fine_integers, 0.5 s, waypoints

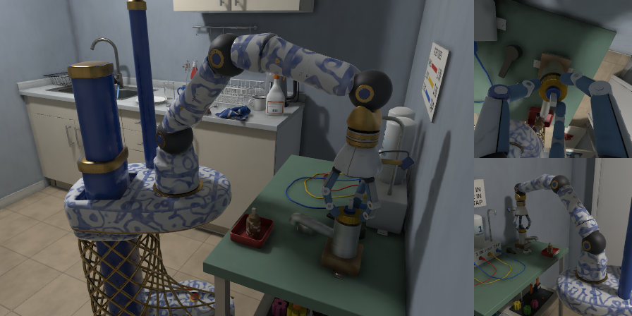R 495 -338 137, 0 1 -100, -65 -76 -1, 47, tips 0 -31 146, 30 4 145, -18 27 145. Base. Camera 259 -934 501, -1 92 -39, 100 1 1
49482,-33784,13688,-29373,10895,16,4652,0,-3062,14563,3025,377,14516,-1849,2694,14456,0,0,0

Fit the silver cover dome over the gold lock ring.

46706,-28118,18979,-30232,8277,-40,7041,0,-4323,14657,3786,2127,14637,-3668,2320,14663,17,-26,-1
